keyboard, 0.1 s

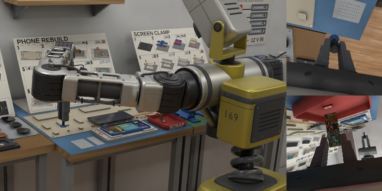R 123 530 1700, -85 47 -24, 27 0 -96, 25. L -225 507 1433, 0 100 0, 60 0 -80, 16. Base. Camera 602, 2 28 96, 100 -6 0

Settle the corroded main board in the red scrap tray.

R> a7 r1 s2 i2 l6 x6 L> x16
